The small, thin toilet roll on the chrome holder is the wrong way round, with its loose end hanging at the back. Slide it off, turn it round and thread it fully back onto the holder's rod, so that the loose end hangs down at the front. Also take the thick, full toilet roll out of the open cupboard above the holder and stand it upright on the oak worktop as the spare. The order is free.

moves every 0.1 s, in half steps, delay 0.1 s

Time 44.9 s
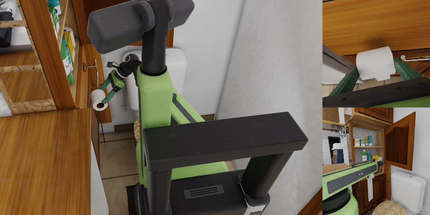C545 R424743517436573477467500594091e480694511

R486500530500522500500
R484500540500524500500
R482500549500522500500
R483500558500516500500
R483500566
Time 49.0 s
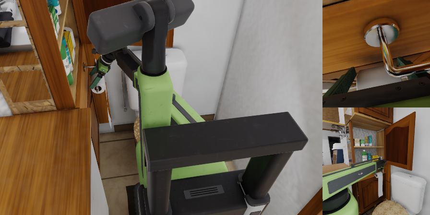C545 R402748556441580489482500598110e455694542

R504496501500500502500
R508492502499500506500
R511484504498500510500
R517478505497500514500
R526474505497500518500
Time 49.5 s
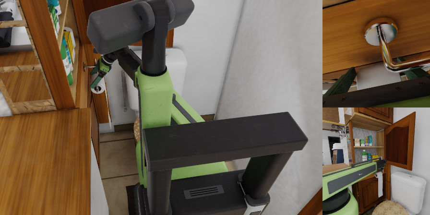C545 R404746556438578488482500598110e458694543

R535470507497500518500
R545466509496500520500
R551462510496500522500
R558450514495500527500
R560436516495500536500
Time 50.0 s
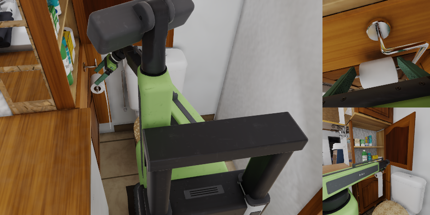C545 R412740558428568487482500598110e471694544

R547418521495502544500
R523402527500506551500
R485386534511510559500
R453372542520516563500
R437362549528524565500
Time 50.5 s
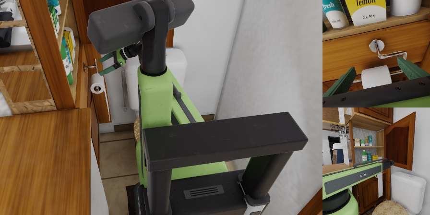C545 R416724562411545490485494599110e484694546

R434360556526530562460
R433374560512540553460
R432398564491548545460
R425426561473548535465
R420450556466544528500
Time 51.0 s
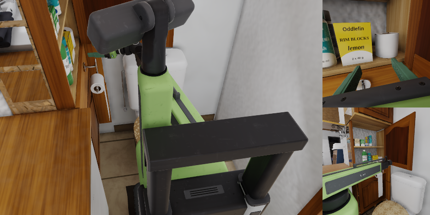C545 R402700574402509518516486598065e478694540

R411470548472532519500
R406484541
R414492532
R428496523
R455498513498502502500
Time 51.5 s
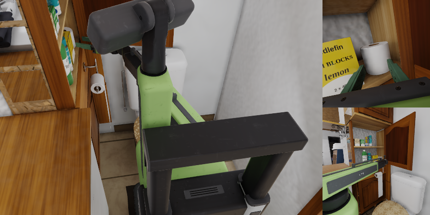C545 R386697583405504530530499595059e463694541

hold
hold
hold
hold
hold
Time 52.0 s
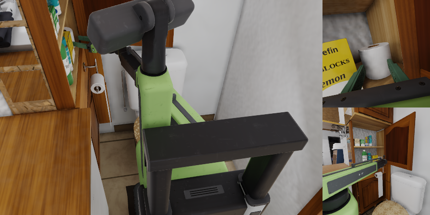C545 R383697583405503531531500595059e460694541

hold
R491500502500498500503
R482500507
R471500511
R463500513500498500500
R463500511500496500500
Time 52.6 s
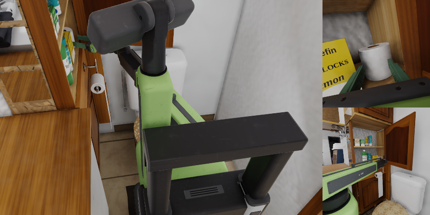C545 R381697584405503530530500595062e458694543

R467500510
R478500506
R489500504500500500540
R496500501500500500540
R500500500500500500540
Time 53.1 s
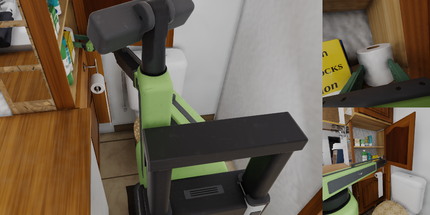C545 R376697586404503528528500596068e453694546

R500498500500500500528
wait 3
R500500500
hold
hold
R491500502
R480500506
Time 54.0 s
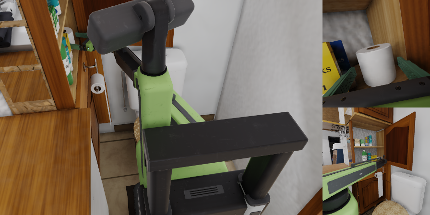C545 R375697586404503528528500596110e453694546

R466500510500498500500
R455500513
R448500514
R446500514500498500500
R453500513
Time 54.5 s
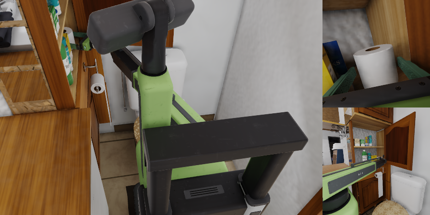C545 R369697588404503527528500596110e448694549

R461500511
R476500508
hold
hold
hold
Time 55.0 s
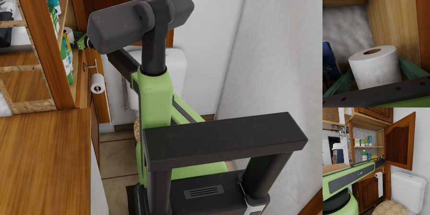C545 R362697590404503527527500596110e441694551

hold
R500498500500500500497
hold
R500500500500500500497
R500500500500500500497
hold
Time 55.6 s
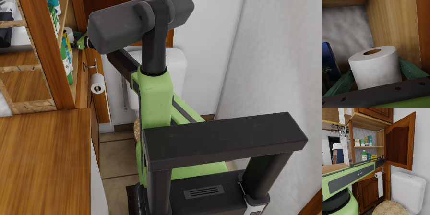C545 R362697590404503527527500596104e441694551

R500500500500500500497
hold
R500500500500500500497
hold
R500500500500500500497
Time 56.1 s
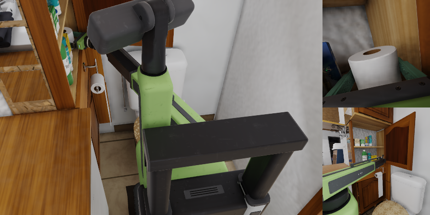C545 R362697590404503527527500596100e441694551

R500500500500500500497
R500500500500500500497
R500500500500500500497
R500500500500500500497
R500500500500500500497
R500500500500500500497
R500500500500500500497
R500496500
R502492500502500502497
R509484498503500507500
R517474495502500511497
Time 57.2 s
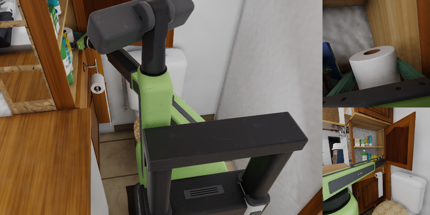C545 R362696590404503527527500596095e441694551

R532470492502500513500
R549474489502500511497
R571480483
R592488477501500504497
R606490468499498504500
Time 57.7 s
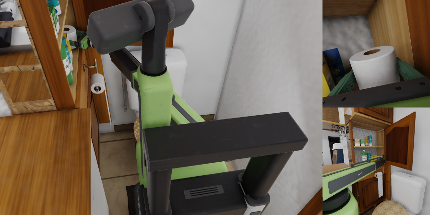C545 R371692588404496527527500596094e451694548

R616488462499496506497
R617474445496490511500
R614456429492484521500
R608436409488478530497
R600420393487472536500
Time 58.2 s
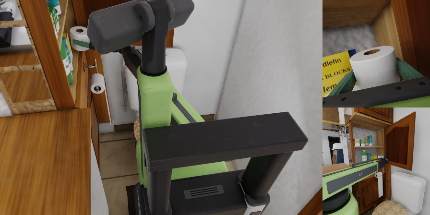C545 R392688578403490522522504597093e471694540

R585410376488466540500
R569404359492460543500
R557400346497454544497
R554398337501450547500
R557400336503450547500
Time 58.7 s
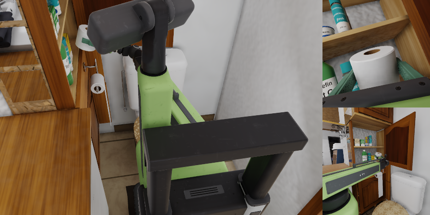C545 R406673555405468504499513599093e480694530

R563402335505448548500
R563408333505448548500
R558414332503446547500
R552422329503444545500
R546430328501442545500
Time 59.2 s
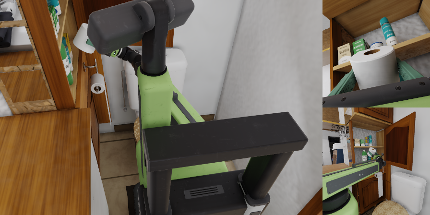C545 R417654520426439471461504592093e478694516

R549438332501442545500
R554446337499442545500
R556456342501442545500
R551468343502440541500
R541478343502440539500
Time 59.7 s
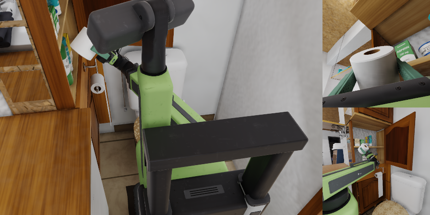C545 R425644491457424450433489574093e469694504

R533488343505440536500
R520496345504442531500
R507504349505446525497
R491512349507452516500
R475522348513460505500
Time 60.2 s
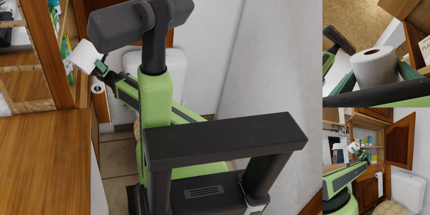C545 R431641461497420440415470544093e452694486

R461540348526472493500
R450564350542482484500
R447592357556490476500
R446614371567496472500
R450630392569500471500
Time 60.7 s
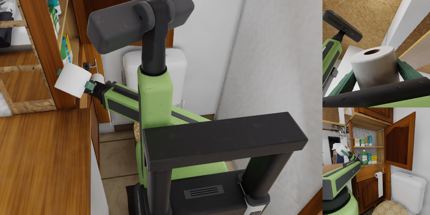C545 R424649433507432427408468521093e441694469

R455636420567502468500
R460638445566504466500
R465640469564506466500
R472640486560508465500
R478638500558510465500
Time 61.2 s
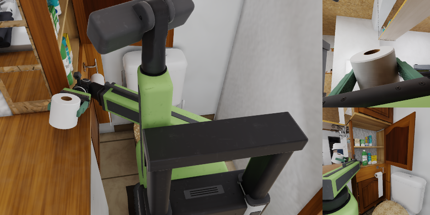C545 R414675417494472404402484511093e441694469

R484622507551508469500
R490600510541506476500
R494570509528504483500
hold
R499520504
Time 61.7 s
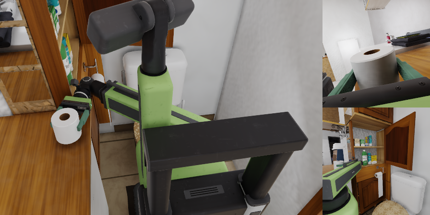C545 R412695418487501401401499513092e442694472

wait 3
R500500500500500500500
hold
R500500500
R500508500e500510500
R500522500e500522500
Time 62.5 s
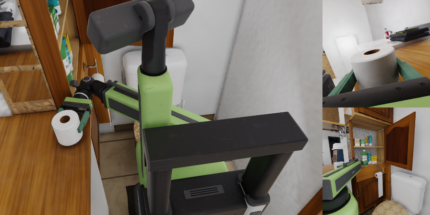C545 R412697418487503401401500513092e442694472

R500532500e500532500
R500530500e500532500
R500520500
hold
hold
